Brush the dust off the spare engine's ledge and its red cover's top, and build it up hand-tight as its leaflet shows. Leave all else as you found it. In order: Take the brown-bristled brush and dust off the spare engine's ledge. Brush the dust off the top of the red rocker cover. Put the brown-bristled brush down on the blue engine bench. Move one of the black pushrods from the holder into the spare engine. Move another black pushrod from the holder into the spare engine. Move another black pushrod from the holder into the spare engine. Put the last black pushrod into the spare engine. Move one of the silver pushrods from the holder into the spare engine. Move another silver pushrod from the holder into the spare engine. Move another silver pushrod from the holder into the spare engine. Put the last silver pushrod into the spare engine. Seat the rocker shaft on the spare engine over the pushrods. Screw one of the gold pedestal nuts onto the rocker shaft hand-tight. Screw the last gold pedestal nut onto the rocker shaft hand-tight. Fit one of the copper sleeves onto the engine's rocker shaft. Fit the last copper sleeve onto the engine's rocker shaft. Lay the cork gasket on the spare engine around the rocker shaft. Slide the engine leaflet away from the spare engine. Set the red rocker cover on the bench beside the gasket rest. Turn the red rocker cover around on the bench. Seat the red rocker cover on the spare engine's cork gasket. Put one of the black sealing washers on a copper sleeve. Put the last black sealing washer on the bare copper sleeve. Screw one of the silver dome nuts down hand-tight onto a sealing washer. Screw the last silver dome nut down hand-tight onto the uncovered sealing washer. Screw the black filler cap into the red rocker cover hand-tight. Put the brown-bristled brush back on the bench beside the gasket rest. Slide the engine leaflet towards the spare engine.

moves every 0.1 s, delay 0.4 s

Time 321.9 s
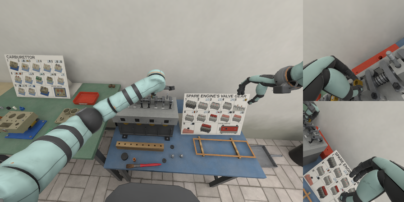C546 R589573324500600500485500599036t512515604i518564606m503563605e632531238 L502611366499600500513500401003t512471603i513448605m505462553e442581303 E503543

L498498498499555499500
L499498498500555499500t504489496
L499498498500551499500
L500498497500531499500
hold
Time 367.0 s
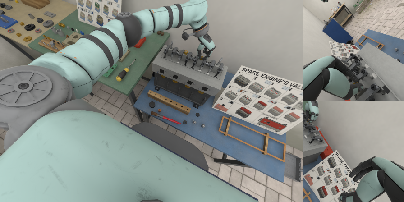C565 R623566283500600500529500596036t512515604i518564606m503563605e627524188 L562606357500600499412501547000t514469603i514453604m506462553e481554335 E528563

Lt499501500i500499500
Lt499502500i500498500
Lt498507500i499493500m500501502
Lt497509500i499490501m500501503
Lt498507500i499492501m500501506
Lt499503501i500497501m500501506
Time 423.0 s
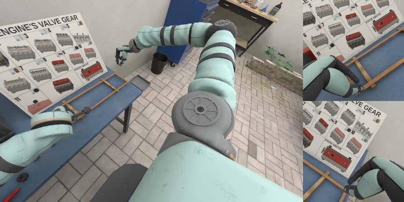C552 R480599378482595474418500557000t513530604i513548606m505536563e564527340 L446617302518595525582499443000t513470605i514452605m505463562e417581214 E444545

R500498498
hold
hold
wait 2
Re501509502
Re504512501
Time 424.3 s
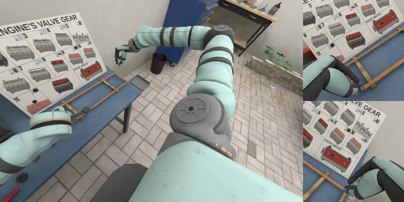C552 R479599378482595474418500557000t513530604i513548606m505536563e565531340 L446617302518595525582499443000t513470605i514452605m505463562e417581214 E444545

Re505528500
R500498498e503535500
Re503540498
R500498499e499546497
Re494550495
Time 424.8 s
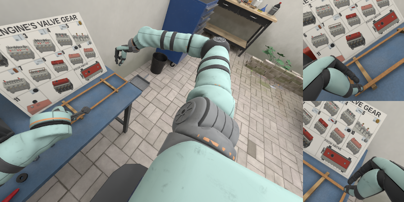C552 R479599378482595474418500557000t513530604i513548606m505536563e568539340 L446617302518595525582499443000t513470605i514452605m505463562e417582214 E444545

Re489551493
R500497498e482550491
Re476549490
Re477535492
hold
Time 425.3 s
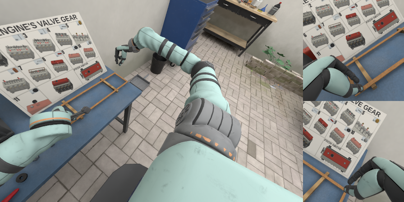C552 R479599378482595474418500557000t513530604i513548606m505536563e570561338 L446617302518595525582499443000t513470605i514452605m505463562e417581214 E444545

R499497498
hold
hold
R498484496502499499500 L499496499t500502500i500498500
R497469492503498498500 L499495499t500508500i499492500
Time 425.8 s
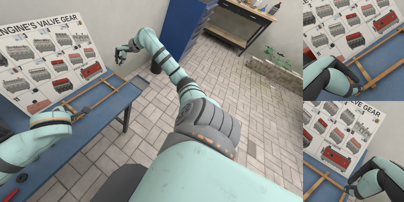C552 R480599378482595474418500557000t513530604i513548606m505536563e562581334 L446617302518595525582499443000t513470605i514452605m505463562e417581214 E444545

R495458485505496498500e498478511 L499499498i499492500
R494452479506495497500e497474512 L499503498501499501500
R494451476506495496500e498468512 L500502498
R494451474506495497500e497465511
R494451472506496497500e496463510
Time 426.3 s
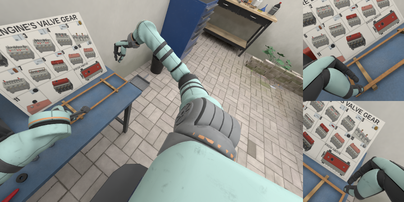C552 R479591376485596477417500555000t513530604i513548606m505536563e562577336 L446616302518595525582499443005t513473605i513448605m505463562e417581214 E444545

R495452471506496497500e493461509
R495452471506495497500e492460507
R496452471506495497500e490460505
R496452470505495497500
R497457472505495497500t500498500i500503499
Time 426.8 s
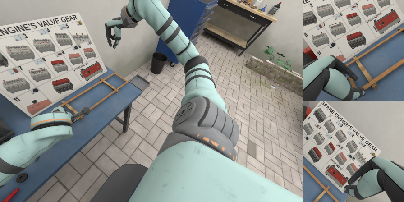C552 R475564362493599489412499548000t513530604i513548606m505536563e562559342 L445618302517595526583500444011t513477605i513444605m505463562e417582214 E444545

R502482485502498499500t500492500i499508499
R506512499498501501500t500492500i499509500 L500499499
R508533509496502502500e514527498
R510544515495503503500e514543497
R513547516495503503500i500501500e512550495
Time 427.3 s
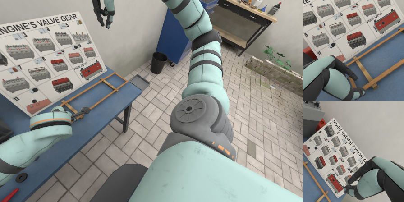C552 R474541348500600500409500540000t513530604i514549605m505537563e558536344 L446617302517595526583500444011t513477605i513444605m505463562e417582214 E444545

R515547516495504502500e512550491
R515547516495504502500e511548488
R515545516496503502500e509545485
R515547515496503502500e506543483
R514547514496504502500e505540481
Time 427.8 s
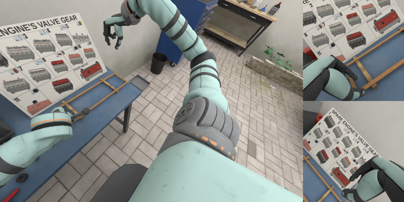C552 R479563355495599491411499545012t513522604i513556605m505537563e565552341 L445618302517595526583500444011t513477605i513444605m505463562e417582214 E444545

R513548513496504502500e502538480
R512548511496504502500e500535479
R510549509496503502500e498532479
R509547508496503502500e496529481
R506537505497503502500e495522485
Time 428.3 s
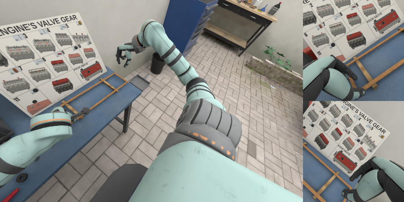C552 R486591364489598482414499551012t513522604i513556605m505537563e571577332 L445618302517595526583500444011t513477605i513444605m505463562e417582214 E444545

R503525502498502501500e495514489
R502512500
hold
hold
R500498499
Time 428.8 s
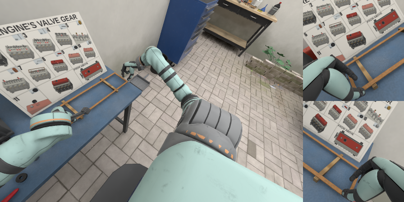C552 R491615369483595475417500556012t513522604i513556605m505537563e571593321 L445617302517595526583500444011t513477605i513444605m505463562e417582214 E444545

R500500499 L500500499
R500507500500500501500 L500507497
R501514501 L501515496
R500514499 L501515498
R499511497 L502511501
R499505497
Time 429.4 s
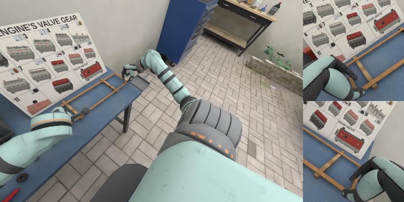C552 R491618369483595475417500556012t513522604i513556605m505537563e570596320 L445618302517595526583500444011t513477605i513444605m505463562e417582214 E444545

L501500499
hold
Rt500503500i500498500 Lt500496500i500503500
Rt500505500i500495500 Lt500496499i500502499
Lt501492498i501506498m500500499
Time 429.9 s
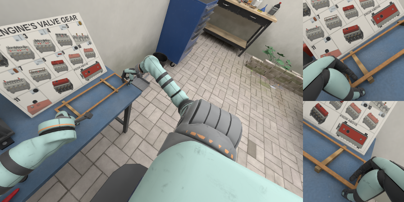C552 R491625369482595474417500556012t513522604i513556605m505537563e569599317 L446625302517595526583500444011t513477605i513444605m505463562e419585213 E444545

Rt500502499i500497499m500500499 Lt500497500i500503500m500500501
Rt500506498i501493498m500500498 Lt500497500i500502500m500501500
Rt500499500i500499500m500500499 Lt500495499i500505499m500500498
Rt500503500i500497500 Lt500501500i500500501m499500500
Rt501506499i501494499m500500498 Lt500499500i500501500m500499500
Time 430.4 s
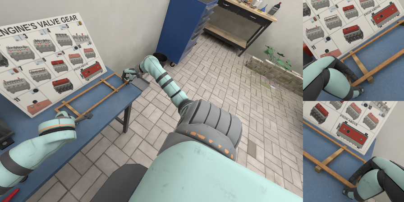C552 R491625369482595474417500556006t513526604i513552605m505537563e569599317 L446625302517595526583500444004t513472604i513448604m505463562e419585213 E444545

Rt501509498i502491497m500500497 Lt500496499i501504499m500500499
Lt500491497i501509497m500500497
Rt500508498m500500497
Lt501492498m500500497
Ri500493497m500500497 Lt501492498m500500497
Ri500492497
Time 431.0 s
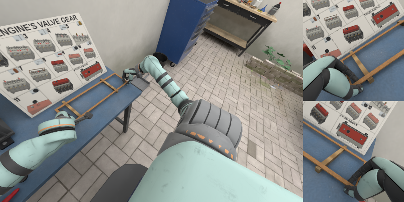C552 R491625369482595475417500556000t513530604i514548605m505537560e569599317 L446625302517595526583500444001t513470604i513450605m505463561e419585213 E444545

Rt501508497m500500498 Lt501491497i502508497m500500497
Rm500500498
hold
Li501508497m500500498 E502499
Rm500501498 E515494
E539483
E570469
E600455
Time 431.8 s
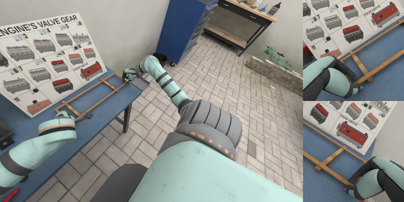C552 R491625369482595475417500556000t513531604i514548604m505537554e569599317 L446625302517595526583500444000t513468604i514451605m505463555e419585213 E444545

R500498499 E626444
E643437
E652433
E651434
E640438
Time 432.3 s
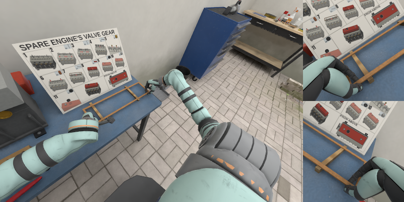C549 R528626365476595480435500576000t513531604i514548604m505538553e590600294 L467626312523595520565500424000t513468604i514451604m505463554e418586232 E459538

E621447
E594459
E560473
hold
hold
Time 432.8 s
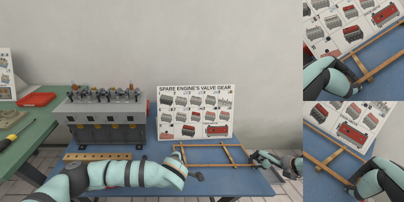C534 R619634300469595502507500600000t513531604i514548604m505538553e614607206 L539634305531595498493500400000t513468604i514451604m505463554e448594283 E505518

hold
hold
hold
hold
R499496500 L499497500
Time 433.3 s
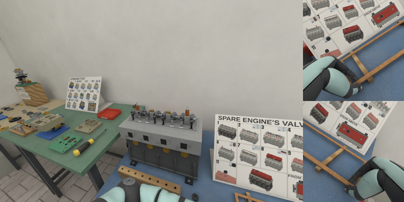C524 R638638256472595512539500592000t513531604i514548604m505538553e603612170 L563638287529595488461500408000t513468604i514451604m505463554e471598296 E524509

R499488500 L499489500
R498478500 L498478500e502491506
R496470501 L495470502e501486509
R493464504 L493464504499500500500
R491461507e514485504 L491462507
R489461508e514484506 L489461508
R488461509e515482507 L488461510
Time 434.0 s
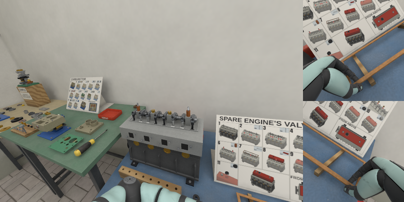C524 R638634256472595512539500592000t513531604i514548604m505538553e604610169 L563634287529595488461500408000t513468604i514451604m505463554e471596297 E525509

R487461510 L487462510
R486462510 L486463510
R485463510 L485463511
R484462511 L484463511
R484463511e513477514 L484464511
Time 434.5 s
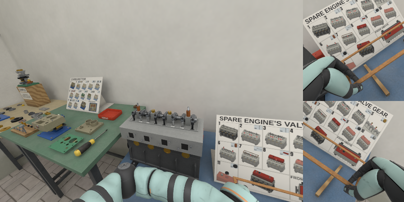C523 R633614260472595512539500592000t513531603i514548604m505538553e612600170 L559614291529595488461500408000t513468604i514451604m505463554e469588303 E525509

R483464512e511478515 L483464512
R482464512e511475516 L482465513
R481465513 L481466513
R480467514 L480467514
R479467514 L479468515
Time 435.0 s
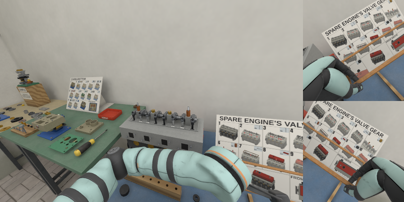C524 R625594266472595512539500592000t513531603i514548604m505538553e621586175 L551594298529595488461500408000t513468604i514451604m505463553e463576309 E525509

R477469515 L477470515
R475471516e504480525 L475471516
R474472517e502484529 L474473518
R473474518e500485531 L473476519t502491497m500499499
R471477519e498486534 L471478519
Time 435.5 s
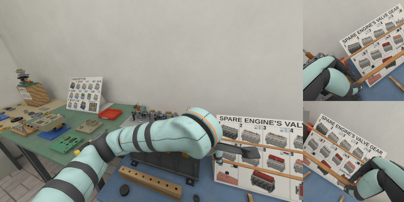C524 R615575274472595512539500592000t513531603i514548604m505538553e626570183 L540576306529595488461500408000t513468604i514451604m505463553e454563313 E525509

R470480520e497490536 L470480520
R469481521501500501500e494491539 L470482521
R468483522 L469484522
R468485523501500500500 L469485522e478502496
R468487523 L469487522e481505496
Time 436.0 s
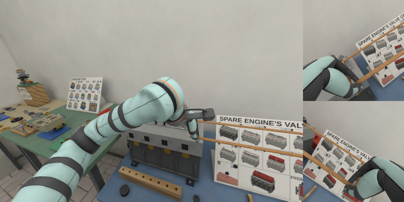C523 R601562284472595512539500592000t514531603i514548604m505538553e627559198 L526562316529595487461499408000t514468604i514451604m505462553e440556314 E525509

R468488523 L469489523501500501500
R468489524 L469490523
R468490524 L469490524
R469492524e479497535 L469491524e487506496
R469493525 L470493524
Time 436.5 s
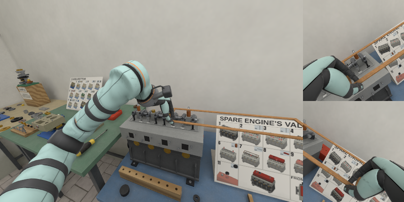C524 R584554297472595512540500592000t514531603i514548604m505538553e623553218 L510554328529595487461499408000t515468604i514451604m505462553e427556312 E525509

R469494526 L471494525
R469496525t499508497 L470495525
R469498525 L470497525e495507498
R470499526 L471499526
R471501527 L472501526
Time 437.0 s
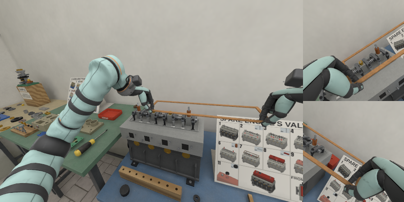C524 R568549310472595512540500592000t514531603i514548604m505538553e612548236 L493550342528595488461500408000t515468604i514451604m505462553e418557309 E525509

R471503527 L472502526t500492497
R472505527 L473504526
R473507526 L474506525e505506502
R477508522 L479507521e507506503
R483507516 L484506516e507504503
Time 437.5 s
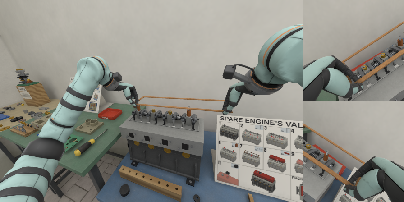C524 R551548325472595512540501592000t513531603i513548604m505538553e598544250 L476549357528595487461500408000t515468604i514451604m505462553e414559307 E525509

R491505508 L492502508
hold
hold
hold
hold
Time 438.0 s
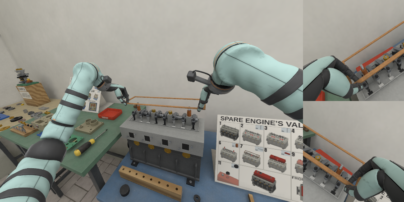C524 R538552339472595512540500592000t513531603i513548604m505538553e583544259 L463553371528595487461499408000t515468604i514451604m505462553e415561307 E525509

hold
hold
R501499497 L501497498
hold
hold
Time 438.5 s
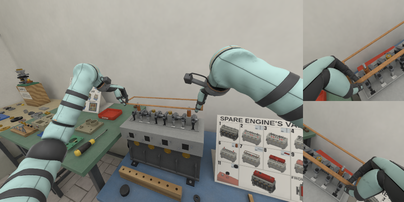C524 R537553340472595513540500592000t513531603i513548604m505538553e582545260 L463554372528595488461500408000t514468604i514451604m505462553e415561307 E525509

L501498498
hold
R501504499 L500504497
R502515500500499500500 L500514497
R502523500 L500522498500499500500
R501526499e503523500 L501526498
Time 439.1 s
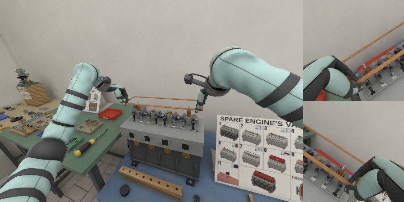C524 R537553339472595512540500592000t513531603i513548604m505538553e583545260 L463554372528595488461500408000t514468604i514451604m505462553e415561307 E525509

R501526499 L501526498
R501526499 L500525499
R500522499 L500522499
R500517498 L501517498
R501513498 L500512498
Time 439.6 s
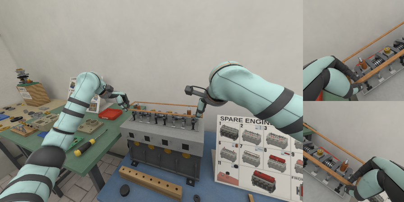C524 R538563340472595512539500592000t513531603i513548604m505538553e584552260 L463563371528595488462500408000t514468604i514451604m505462553e412568305 E525509

R501511498 L500511498
R501508498 L501508498
R501503497 L502502498t500492497
hold
L501502498
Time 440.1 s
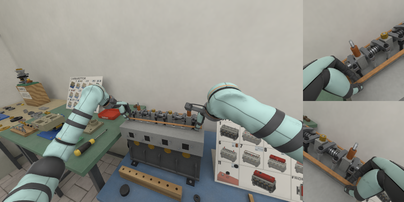C524 R538575340471595512539500592000t513531603i513548604m505538553e586560259 L463575371528595488462500408000t514468604i514451604m505462553e410575303 E525509

L500502498
R499500499 L499502498
R498500499 L498502499
R498500499
L499502498
R499500498 L500502498
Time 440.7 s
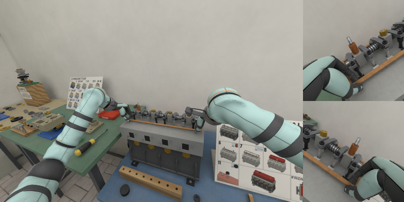C524 R538577340472595512539500592000t513531603i513548604m505538553e586562259 L463577371529595489462501408000t514468603i514451604m505462553e410577303 E525509

R500500498
L500502498
hold
hold
R500499499 L500499499500500500500
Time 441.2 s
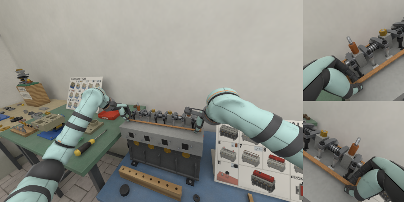C524 R537577340472595512539500592000t513531603i513548604m505538553e586562259 L462577371529595489462501408000t514468603i514451604m505462553e409577303 E525509

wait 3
L500498499
Rt501508498
hold
hold
Rt501507498i501492498
Rt500504499i500496499 Lt500496499i500504499
Rt500500499i500500499 Lt500501500i500499500
R501499499t500499500i500501500
Rt500498500i500502500 Lt500502500i500498500
Ri500502500 Li500499500
L501498498
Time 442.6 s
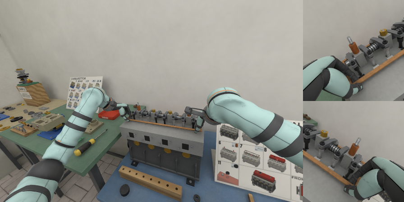C524 R537577340472595512539500592000t513531604i513548605m505538552e586562259 L463577371529595489462501408000t514468603i514450605m505462553e410577302 E525509

R501492496 L499493498t500502500m500500501
R503483494t500499500i500501500m500499502 L495485498499500500500t500503500m500501504
R508476492t500498501i500502501m500500504 L490477499t499504501i499499501m500502504
R513472489t499497501i499502501m500499507 L486472501m500501504
R515474489i499502501 L484473502i499499500m500502504
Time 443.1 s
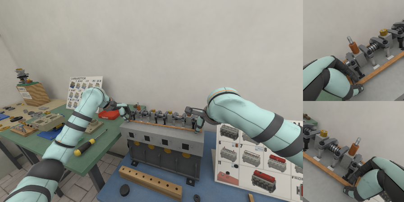C524 R538577340472595512539500592003t513528604i514550604m505538552e586562258 L463577371529595489462500408002t514470604i514448605m505462553e410577302 E525509

R513479491t500499500m500500504 L487478502m500500505
R509486494t500499500m500500502 L492486501t500501500i500499500
Rm500500502 L497494500m500499503
Rm500500502
R500498498m500500502
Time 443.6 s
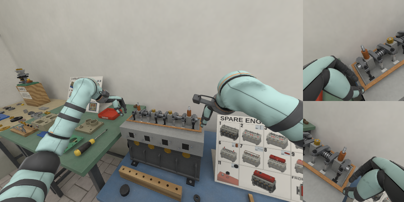C524 R543565336472595512539500592006t513526605i513553605m505536558e590555257 L456566372529595488462500408006t513474605i513447606m505464557e408568303 E525509

R500498498t500501500i500498500
R502497506t500506500i501494500
R505495519
R508496533t500505500i501494500
R510499544t500505500i500494500
